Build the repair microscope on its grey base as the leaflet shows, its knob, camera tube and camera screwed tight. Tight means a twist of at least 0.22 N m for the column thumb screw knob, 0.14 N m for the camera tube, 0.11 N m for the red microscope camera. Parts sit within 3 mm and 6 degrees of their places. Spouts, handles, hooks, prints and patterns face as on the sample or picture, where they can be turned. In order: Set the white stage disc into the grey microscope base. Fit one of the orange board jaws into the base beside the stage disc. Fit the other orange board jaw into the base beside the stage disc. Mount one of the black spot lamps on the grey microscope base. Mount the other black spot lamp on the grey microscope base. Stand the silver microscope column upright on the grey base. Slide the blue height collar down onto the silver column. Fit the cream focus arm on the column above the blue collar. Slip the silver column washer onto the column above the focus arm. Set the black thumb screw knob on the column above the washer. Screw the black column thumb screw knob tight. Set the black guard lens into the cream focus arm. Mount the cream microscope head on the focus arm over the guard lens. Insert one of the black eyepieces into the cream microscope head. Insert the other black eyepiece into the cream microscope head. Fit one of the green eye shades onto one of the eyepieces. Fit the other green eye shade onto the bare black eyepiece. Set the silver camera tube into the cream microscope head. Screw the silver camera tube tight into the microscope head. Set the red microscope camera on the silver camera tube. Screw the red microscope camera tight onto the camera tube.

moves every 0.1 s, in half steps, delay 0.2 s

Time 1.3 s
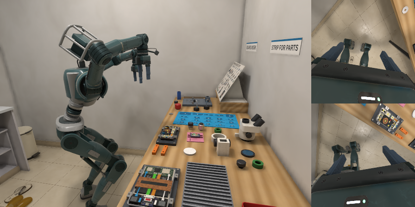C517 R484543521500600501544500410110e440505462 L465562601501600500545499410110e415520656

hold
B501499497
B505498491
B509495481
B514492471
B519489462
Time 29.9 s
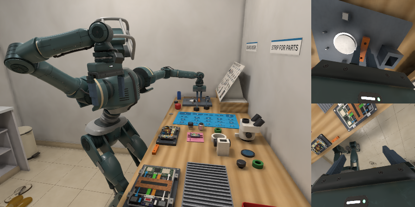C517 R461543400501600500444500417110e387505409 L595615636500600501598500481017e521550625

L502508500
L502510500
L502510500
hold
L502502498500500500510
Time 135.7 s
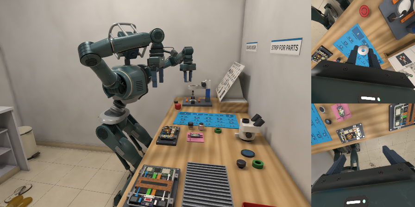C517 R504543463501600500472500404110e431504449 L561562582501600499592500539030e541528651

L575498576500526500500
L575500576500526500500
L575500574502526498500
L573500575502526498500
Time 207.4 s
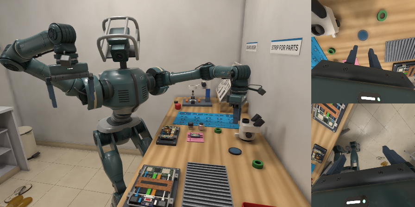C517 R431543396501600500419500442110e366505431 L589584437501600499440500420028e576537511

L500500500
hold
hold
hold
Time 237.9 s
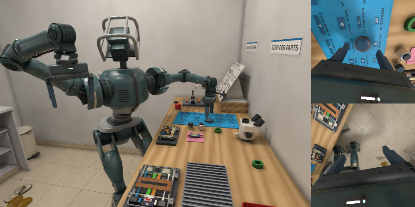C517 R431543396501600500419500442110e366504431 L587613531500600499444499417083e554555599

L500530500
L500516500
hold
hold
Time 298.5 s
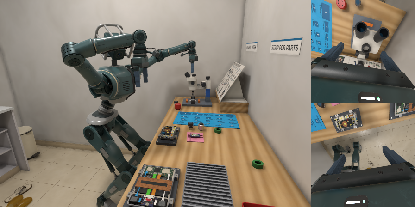C517 R483543467500600500474500403110e412504452 L579551632504600499521500598110e509517659

B486472432
B486471430
B486473434
B488476443
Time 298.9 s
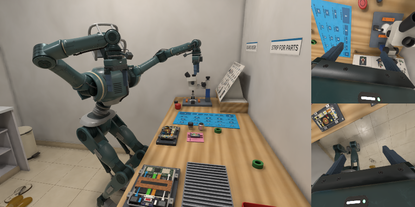C517 R454543449501600500457500410110e384504447 L579550593504600499538500592110e515517635

B491482455
B494488471
hold
hold
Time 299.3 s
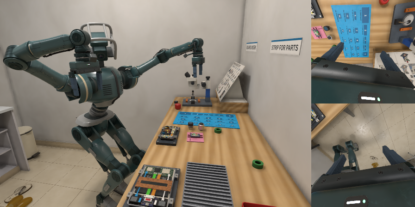C517 R428543437501600500444501417110e356504447 L574550561504600498552499585110e516517609

hold
hold
hold
L500500500
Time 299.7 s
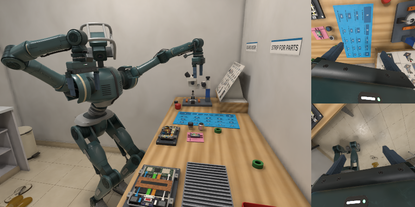C517 R427543437501600500443500418110e353504448 L573551560504600498553500585110e516517607

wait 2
L500502498500500500460
L492516483500500500460
L485532466500502500460
L479552447500502502462
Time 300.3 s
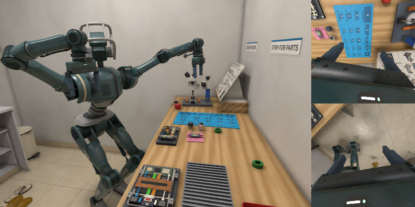C517 R426543437501600500443500418110e353504448 L573551559504600498553500585106e516517607

L474566432500502502500
L468574425500504502500
L468572425
L468572427500504500500
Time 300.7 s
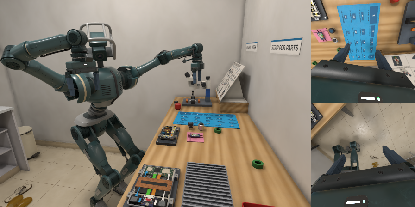C517 R426543437501600500443500418110e353504448 L569561549503600498554500584070e518520604

L470572427
L470574425500504502500
L470574425
L468574425500502502500e501522438
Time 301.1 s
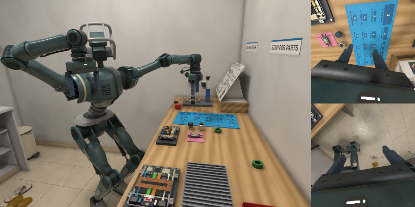C517 R426543437501600500443500418110e353504448 L563576533502600499556500583059e520524597

L468572427500504502500
L470570427
L473568430500502500500
L478552445500502500500
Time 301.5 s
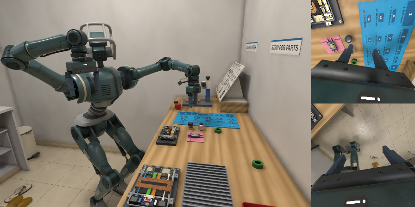C517 R426543437501600500443500418110e353504448 L556592517500600500558500581059e521530584

L485534466
L492518481
L496510491
L499504494
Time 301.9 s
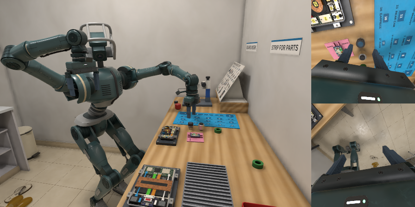C517 R426543437501600500443500418110e353504448 L552603506500600500559500581059e520536573

L500502498
hold
hold
hold
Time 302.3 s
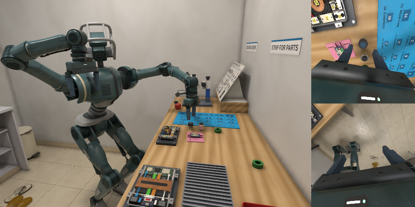C517 R426543437501600500443500418110e353504448 L551604504500600500559500581059e520537571

hold
L498520500500502500500
L496538501
L496550501
L500546500
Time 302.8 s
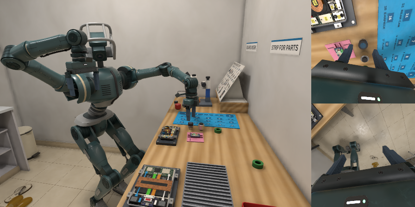C517 R426543437501600500443500418110e353504448 L551607504500600500560500580059e520537571

L500538500
L500526500
L500514500
hold
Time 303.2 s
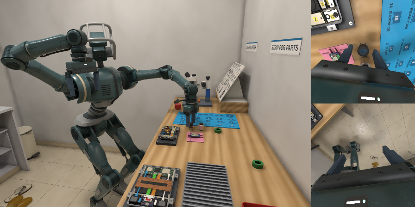C517 R426543437501600500443500418110e353504448 L551616504500600500560500580059e520542571

hold
hold
L500500500498500500460
L500500500498500500460
L500500500500500500460
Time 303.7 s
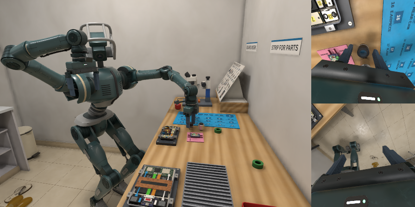C517 R426543437501600500443500418110e353504448 L551617504500600500560500580059e520543571

L500500500500500500460
L500500500500500500464
hold
hold
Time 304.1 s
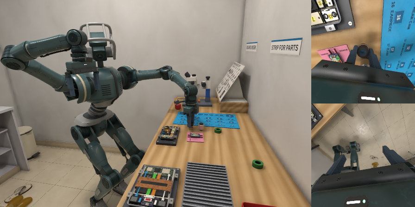C517 R426543437501600500443500418110e353504448 L551617504500600499560501580032e521543571

hold
L500482500
L500460500
L502432500500504498500
L502414500499508496500
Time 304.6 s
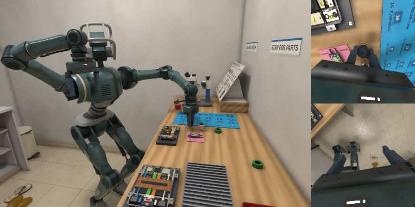C517 R426543437501600500443500418110e353504448 L551615504500600499560501580032e521543571

L502398500498512492500
L502394500500516490500
L502392500500518490500
L502392500500520490500e483444506
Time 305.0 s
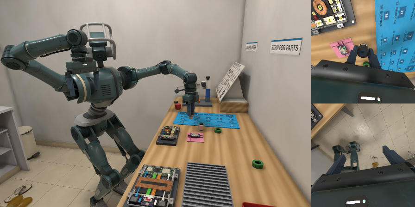C517 R426543437501600500443500418110e353504448 L551596504504600498565499576032e520534574

L502392502500520490500
L503392504501518487500
L504394509501518487500
L504396520502518489500
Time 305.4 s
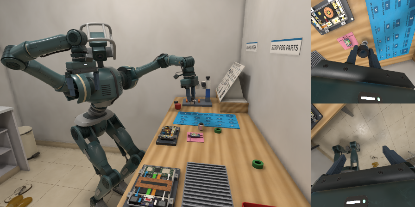C517 R426543437501600500443500418110e353504448 L551573504512599497575493566032e517523575

L505410544502518489500
L506428568501518487500
L506452589501520487500
L504472599502520489500
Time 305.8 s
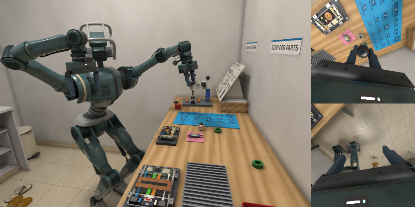C517 R426543437501600500443500418110e353504448 L552553511520598497582485555032e513514579

L506488605504518491500e499496611
L506496607504518489500e494504609
L504498607504518489500e490514608
L506498607504518489500
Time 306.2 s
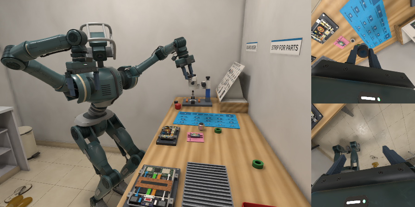C517 R426543437501600500443500418110e353504448 L553547532528596495587477543032e513510601

L506498607506516489500
L506500607506516489500
L504500607506518489500
L506498607506518489500
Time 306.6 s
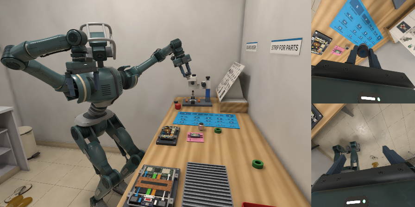C517 R426543437501600500443500418110e353504447 L554547555536593493589468531032e510515624

L506498605506516489500
L506498605508516488500
L504500607508516488500
L504498607508516488500
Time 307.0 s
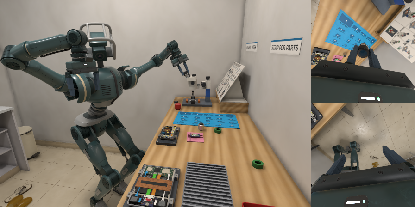C517 R426543437501600500443500418110e353504447 L555547577543590492589459518032e505527643

L506498605508516488500
L506498605508516488500
L506498605508516488500
L506498607510516488500
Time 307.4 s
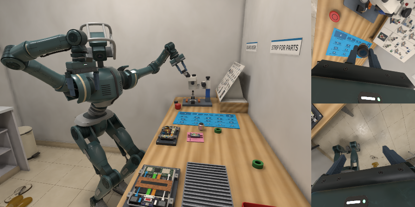C517 R426543437501600500443500418110e353504447 L556547600550586491586450505032e497542655

L506498607510516488500e461556527
L505498601510516488500e463546520
L504500577508510490500
L504498548505506495500
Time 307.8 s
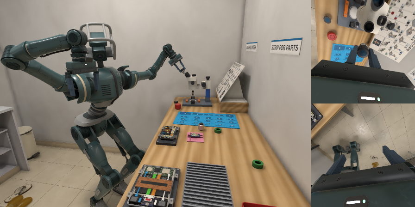C517 R426543437501600500443500418110e353504447 L557546623557582490581443492032e489556661

L501500524504504497500
L501498514
hold
L500500502e496496503
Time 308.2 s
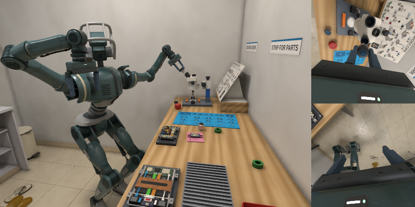C517 R426543437501600500443500418110e353504447 L557546632559580490579440486032e485561663

L500500500e493496506
hold
hold
hold
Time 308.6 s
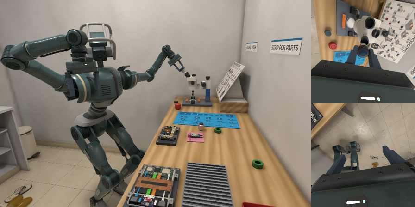C517 R426543437501600500443500418110e353504447 L557546633559580490579440486032e484561663

hold
L507504503500502500500
L513508505
L516510507500502498500
L513508505
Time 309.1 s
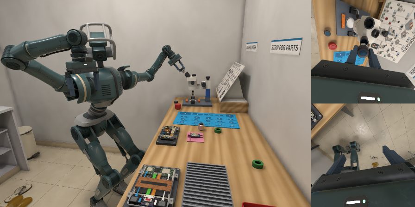C517 R426543437501600500443500418110e353504448 L558547633559580489578440485032e484561664

hold
L502502502
L502502500
L504504499
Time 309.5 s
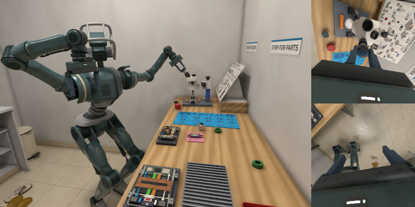C517 R426543437501600500443500418110e353504448 L560548634560579489578439485032e484561664

L506506499
L506508499
L506508499
L504506499
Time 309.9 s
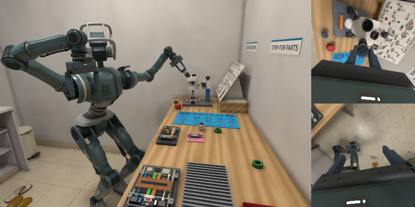C517 R426543437501600500443500418110e353504448 L561549634560579489578439485032e484561664

L504504499
hold
hold
hold
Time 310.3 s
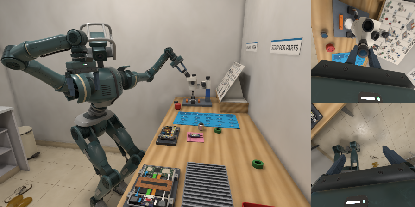C517 R426543437501600500443500418110e353504448 L562550634560579489578439485032e484562664

hold
L504502499
L506506499
L508508498
L508510498
L506508499
L506508499
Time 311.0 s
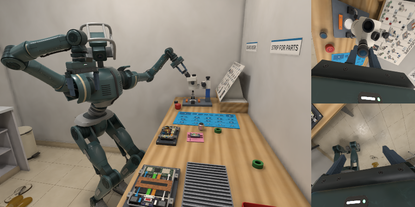C517 R426543437501600500443500418110e353504448 L563552634560579489578439485032e483562664

hold
L502502500500500500511
hold
L500500500
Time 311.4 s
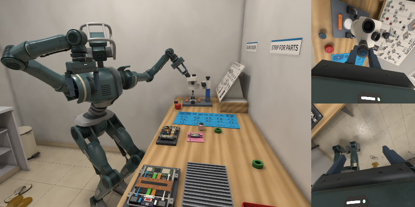C517 R426543437501600500443500418110e353504448 L564553633560579489578439485032e483562664

hold
hold
hold
hold
hold
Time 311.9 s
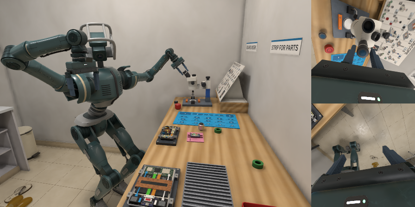C517 R426543437501600500443500418110e353504448 L564553633560579489578439485043e483562664

L491486504
L479472506498500502500
L475466505
L478470504
L486480503
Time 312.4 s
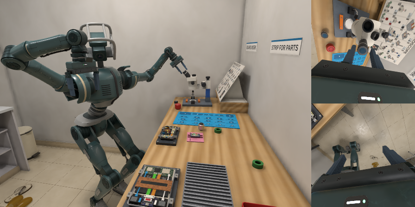C517 R426543437501600500443500418110e353504448 L561549634559580489578440485043e484561664

hold
hold
hold
B496502500
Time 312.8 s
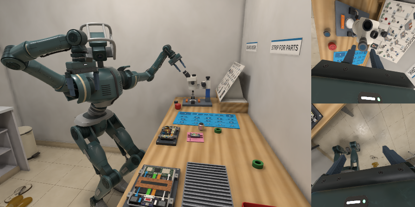C517 R426543437501600500443500418110e353504448 L559546635559580488578440485043e484560664

B484507500
B470512500
L497500505 B460516500
B458517500
B466514500
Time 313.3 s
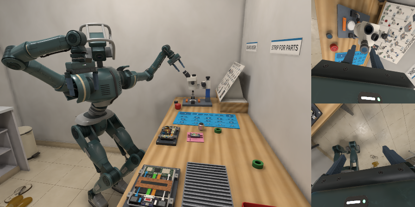C517 R423544442500600500443500418110e349504453 L555546640559580489579440485043e481560669

B482508500
hold
hold
hold
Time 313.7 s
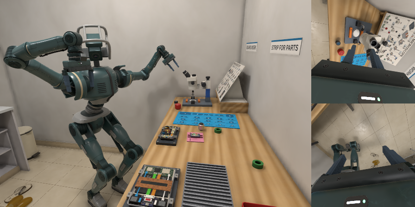C517 R414543456501600500443500418110e341504466 L546546654559580488578439485043e472560682

hold
hold
hold
L498520492499498506516
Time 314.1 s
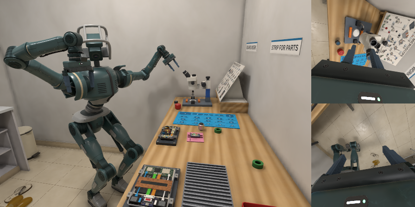C517 R415543455501600500443500418110e341504465 L547546652559580488578440485043e473560681

L496542482499494513500
L496568472498490521500
L495584464499488527500
L494594460498486531500
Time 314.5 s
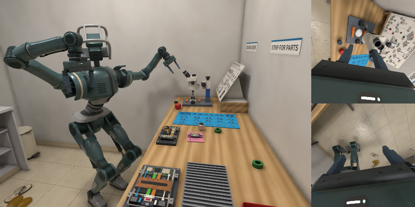C517 R415543455501600500443500418110e341504465 L547552650555583490582445488059e472560682

L493596458498486531500
L493594458500486531500e513494493
L491594459502486530500
L493592458502484530500
